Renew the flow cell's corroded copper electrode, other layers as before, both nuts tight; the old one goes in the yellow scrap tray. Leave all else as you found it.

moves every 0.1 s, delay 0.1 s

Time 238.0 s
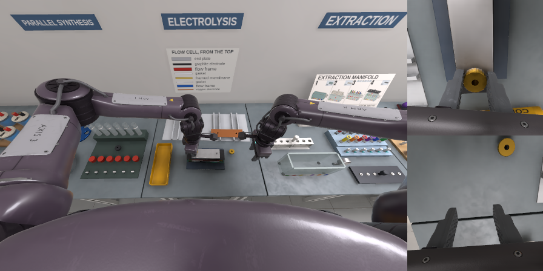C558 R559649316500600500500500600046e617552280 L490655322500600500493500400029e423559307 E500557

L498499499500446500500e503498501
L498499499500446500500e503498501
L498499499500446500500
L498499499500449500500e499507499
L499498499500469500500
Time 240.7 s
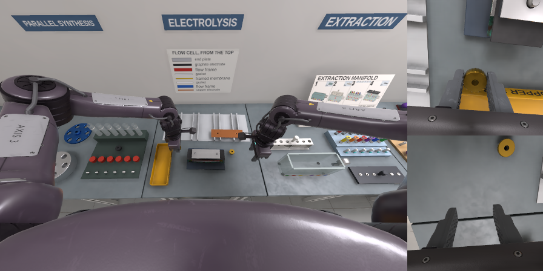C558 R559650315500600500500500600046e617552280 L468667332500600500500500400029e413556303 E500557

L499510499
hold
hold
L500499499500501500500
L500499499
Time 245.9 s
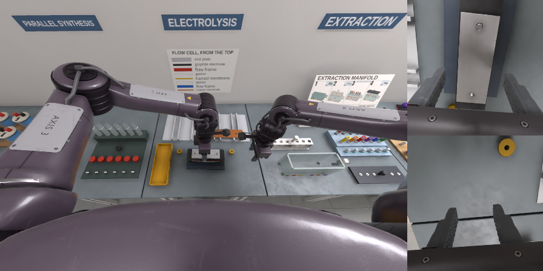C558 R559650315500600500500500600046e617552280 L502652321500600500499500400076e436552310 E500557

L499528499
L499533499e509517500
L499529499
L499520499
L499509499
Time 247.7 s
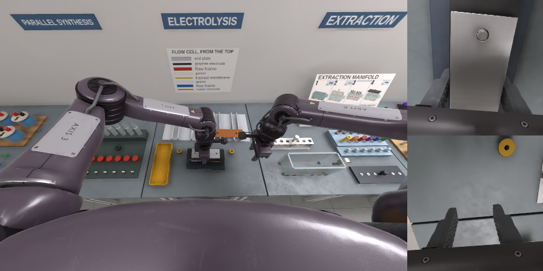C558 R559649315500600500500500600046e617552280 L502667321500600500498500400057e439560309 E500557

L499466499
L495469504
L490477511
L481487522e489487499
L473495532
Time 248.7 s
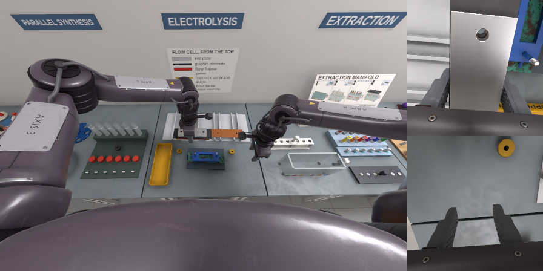C558 R559649315500600500500500600046e617552279 L484652345500600499498499400057e429549308 E500557

L474514531501499500500
L483526520
L490533510e515521502
L496529503e515519502
L499519499e510514500
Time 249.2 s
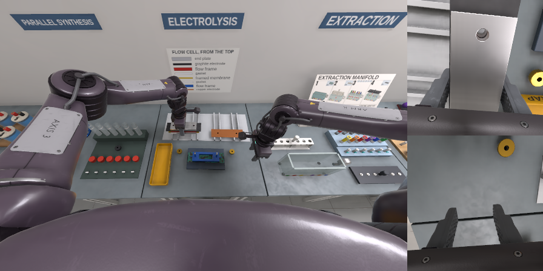C558 R559649315500600500500500600046e617552279 L472664360500600499499499400057e432556308 E500557

L500508497e506508500
Le504502500
hold
hold
L500504499
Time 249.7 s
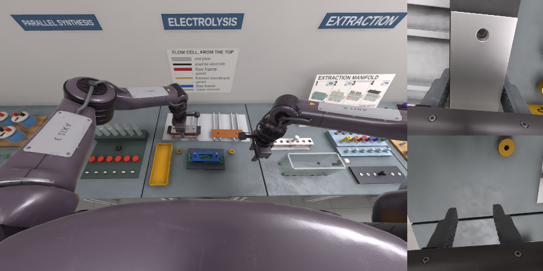C558 R559649315500600500500500600046e617552279 L472670360500600500499500400057e434560309 E500557

L501508499
L501508498
L500504498
L499501498
hold
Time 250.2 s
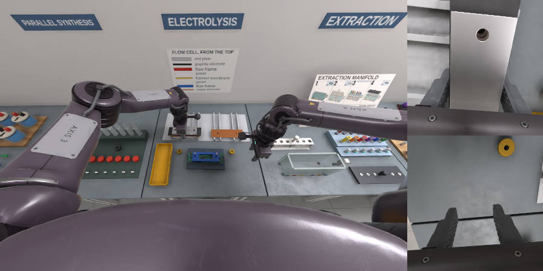C558 R559649315500600500500500600046e617552279 L472674360500600500499500400057e435563308 E500557

hold
hold
L499500499500500500519
hold
L499500498
hold
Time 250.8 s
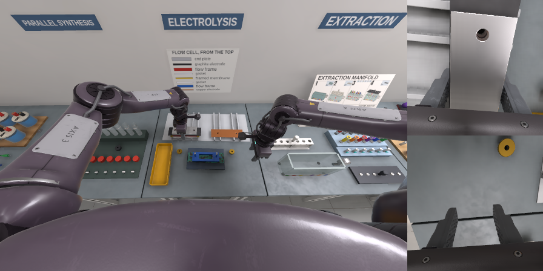C558 R559649315500600500500500600046e617552280 L472674360500600500499500400057e436563309 E500557

hold
hold
R495499499 L499494499
R487499500 L499487499
R477499501 L499477498
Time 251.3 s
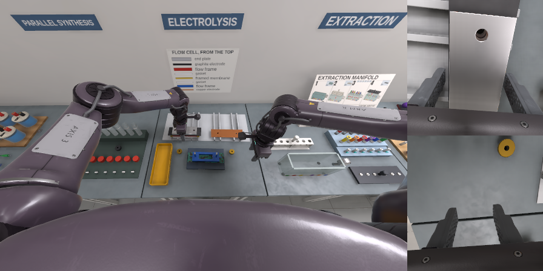C558 R558649315499600500500500600046e617552280 L472673360500600500499500400076e435563309 E500557

R467499502 L498467499
R459499503500501499500 L498462499
R453499504e464503532 L498462498
R452499504e461502530 L498468498
R451499503e458496528 L499476499
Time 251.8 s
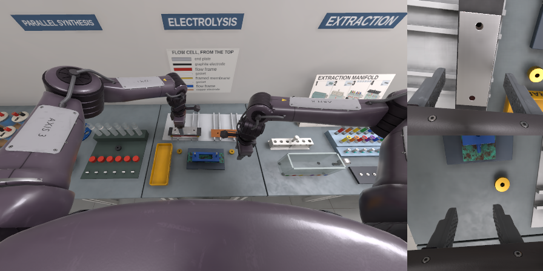C558 R539650317500600500501500600046e603554293 L472656360500600500499500400076e430552308 E500557

R452499504500501501500e455493525 L499486498e502492500
R454498504e457498520
R457499503e459502516
R464500502
R474501502
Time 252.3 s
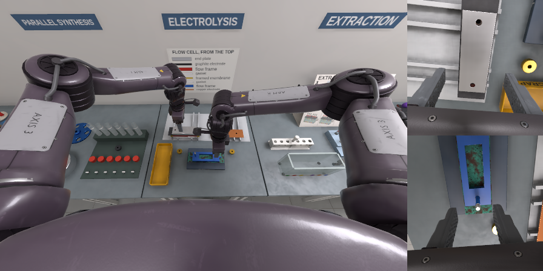C558 R514649320500600500502500600046e580552306 L472649360500600500499500400076e429547308 E500557

R485505500
R494505500
R499502499
hold
hold
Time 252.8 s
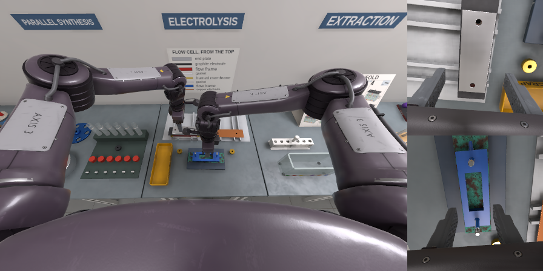C558 R506651321500600500502500600046e573554308 L472649360500600500499500400076e429547308 E500557

hold
hold
L501499499
R501500499
L501499498
R501499499
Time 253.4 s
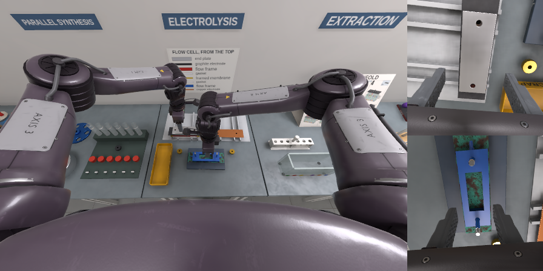C558 R506651321500600500502500600046e573554308 L472649360500600500499500400076e429547308 E500557

R501499499
hold
R500499499500501500524
hold
hold
hold
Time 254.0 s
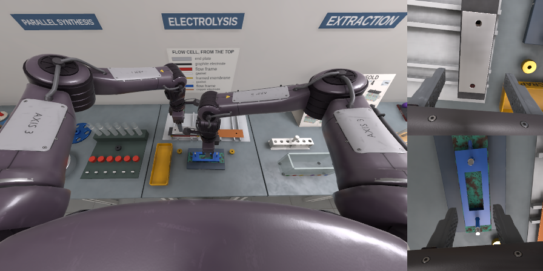C558 R506651321500600500503500600046e573554308 L472649360500600500499500400076e429547308 E500557

hold
hold
R501501499
R501510499
R501520499
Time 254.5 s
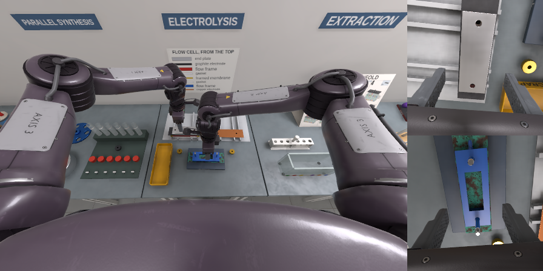C558 R506652321500600500503500600070e573554308 L472649360500600500499500400076e429547308 E500557

R501529499
R500533499
R501529499
R500520499
R500510499
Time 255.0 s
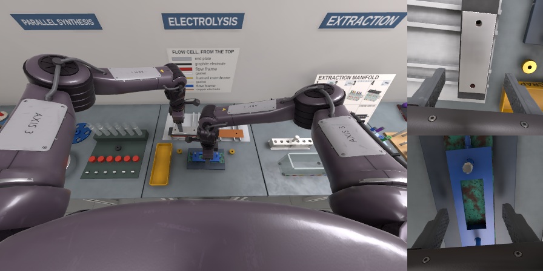C558 R506667321500600499503501600070e571563307 L472649360500600500499500400076e429547308 E500557

R501503499
hold
hold
R500499499500500500473
hold
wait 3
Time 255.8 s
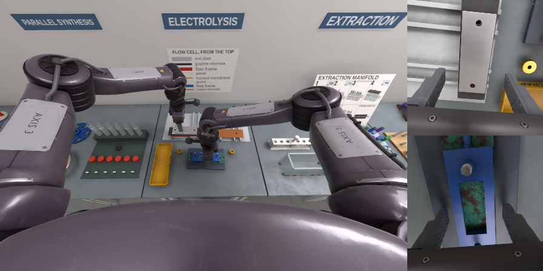C558 R506669321500600500503500600070e570565307 L472649360500600500499500400076e429547308 E500557

hold
hold
hold
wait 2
R500492499
R500485499e499490502
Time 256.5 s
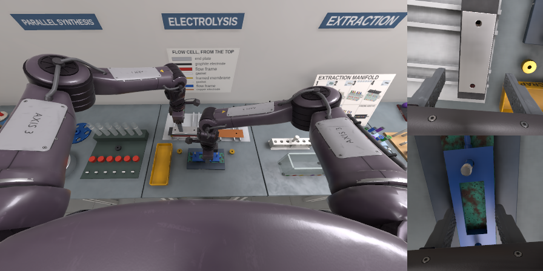C558 R506669321500600500503500600049e570565307 L472649360500600500499500400076e429547308 E500557

R501479498
R501475498
R500473499
R501473499
R507477497
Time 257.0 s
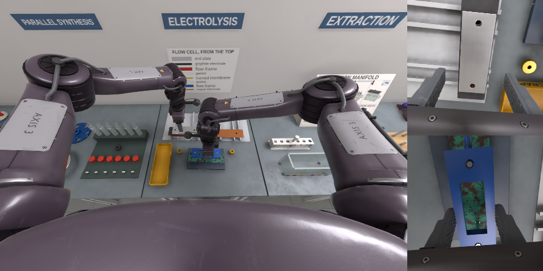C558 R506656321500600500503500600049e572558308 L472649360500600500499500400076e429547308 E500557

R514482494
R526489491
R537496487
R545499485e539493485
R549500483
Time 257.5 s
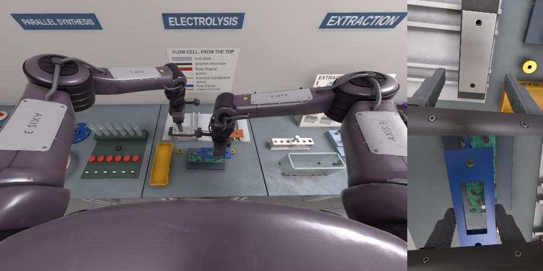C558 R520650317500600500503500600049e585554304 L472649360500600500499500400076e429547308 E500557

R549499483
R549500483
R548502484
R545505484
R537515487
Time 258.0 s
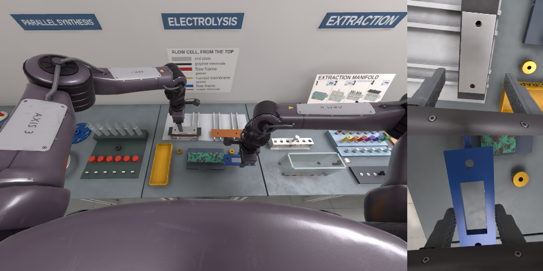C558 R547651308499600500503500600049e609551289 L472649360500600500499500400076e429547308 E500557

R527527490e513508484
R514535494e502511497 L499499499
R505537498
R500530499
R499519499
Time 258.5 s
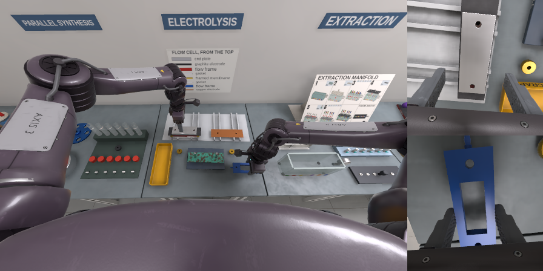C558 R557668305500600499503501600049e615557281 L472649360500600500499500400076e429547308 E500557

R499509498
hold
hold
hold
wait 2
R499499500
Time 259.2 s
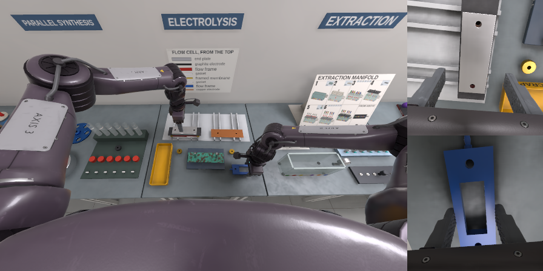C558 R557672305500600500503500600049e614560282 L472649360500600500499500400076e429547308 E500557

R498499500
hold
hold
hold
R500504498
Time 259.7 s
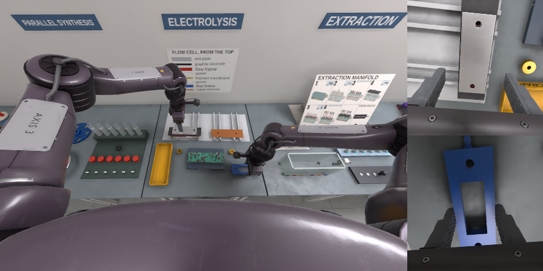C558 R557672305500600500503500600049e614560282 L472649360500600500499500400076e429547308 E500557

R500509498
R499509499
R499506499
hold
hold
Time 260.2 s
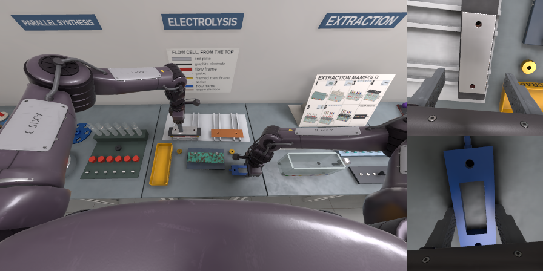C558 R557676304500600500503500600049e613562283 L472649360500600500499500400076e429547308 E500557

hold
R499499500500500500521
hold
hold
hold
hold
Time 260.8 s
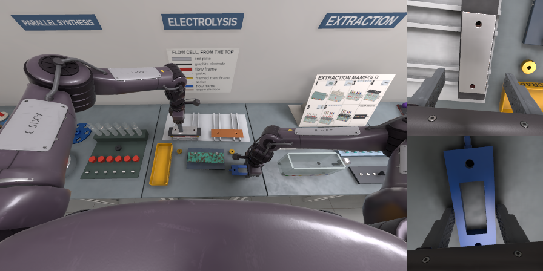C558 R557676305500600499503501600062e613562283 L472649360500600500499500400076e429547308 E500557

hold
R500496499
R500489499
R498480501
R496472506e501486502
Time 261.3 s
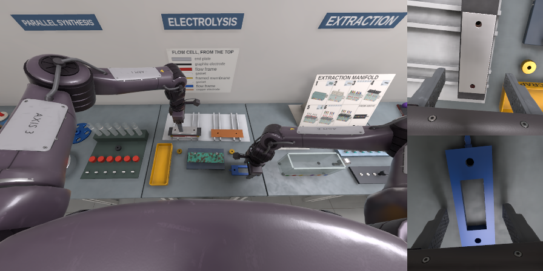C558 R557672305500600500503500600070e614561282 L472649360500600500499500400076e429547308 E500557

R493472518e492486510 L502499494
R488481532e484490519 L507499488
R484491543 L515500479
R483496549 L522500469500501500500
R482498551 L528499462
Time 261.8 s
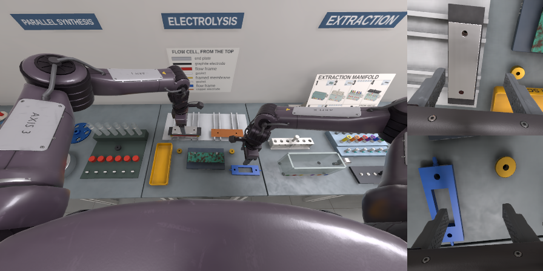C558 R551662321500600499503501600070e609555289 L477649353500600500499500400076e428547308 E500557

R482499550501499500500 L531499458
R482499550 L532499457e509501503
R482499550 L532499457e515501503
R483501546 L530500460
R486504539 L525500465
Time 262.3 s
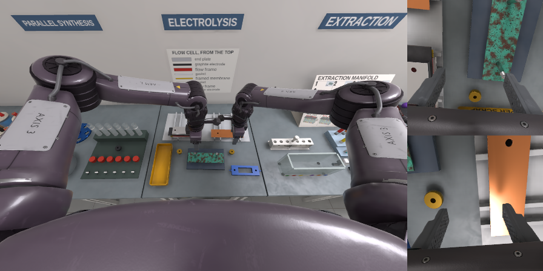C558 R541662350500600499502501600070e589557302 L495649331500600500498500400076e431547309 E500557

R490507528 L519501474
R495513514 L511505483
R499512505 L505505491
R500505501 L502503496
R500500499
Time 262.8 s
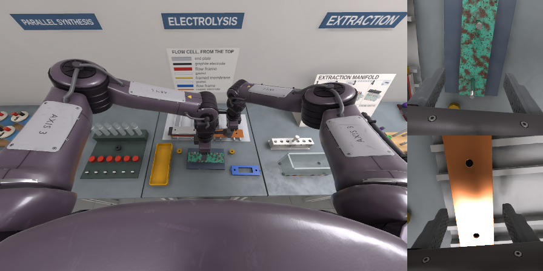C558 R538667361500600500502500600070e575562306 L503650321500600500498500400076e437550309 E500557

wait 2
L499499499
hold
R500499498 L498499499
hold
R500499498
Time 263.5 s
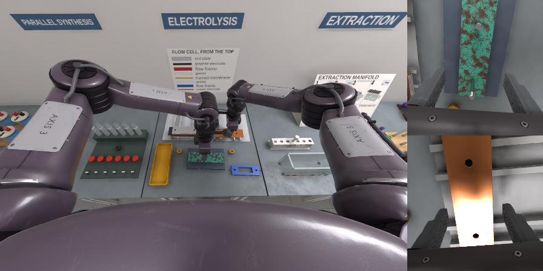C558 R538667361500600500502500600070e575562306 L502651321500600500498500400076e437551309 E500557

hold
hold
L500506499500501500496
L499514500
L499522500
L500527499
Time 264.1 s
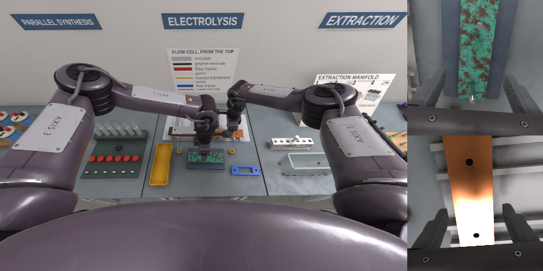C558 R538667361500600500502500600070e576562306 L502655321500600500497500400072e437552310 E500557

L500529499e506515499
L499528499e507514499
L499522498
L500514498
L499506499
